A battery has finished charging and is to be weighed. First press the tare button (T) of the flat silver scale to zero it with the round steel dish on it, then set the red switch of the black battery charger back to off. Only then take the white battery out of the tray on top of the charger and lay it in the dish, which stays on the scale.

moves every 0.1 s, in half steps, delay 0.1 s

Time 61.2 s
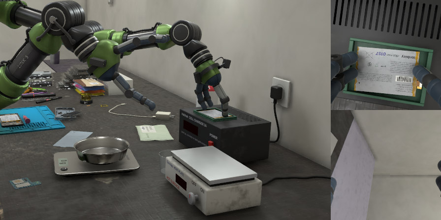C514 R495539494596517476516401495126t500425645i512574647m488574647e381567529 L538580580526594522549507413071t500544645i512456647m488456647e435533619

hold
Lt500495500i500505500m500505500
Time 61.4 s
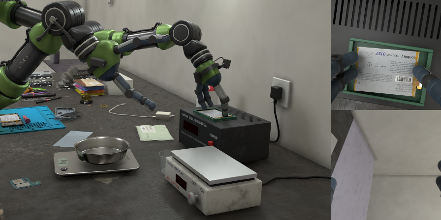C514 R495539494596517476516401495126t500425645i512574647m488574647e381567529 L538580580526594522549507413068t500543645i512458647m488458647e435533619

Lt500495500i500505500m500500499
Lt500499500i500501500
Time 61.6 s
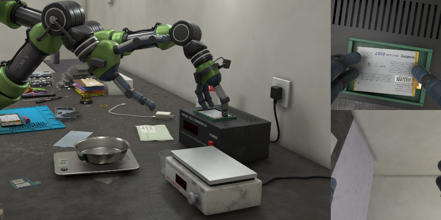C514 R495539494596517476516401495126t500425645i512574647m488574647e381567529 L538580580526594522549507413065t500542645i512462647m488458647e435533619

Lt500496500i500502500m500503500
Lt500493500i500504500m500506500
Lt500492499m500507500
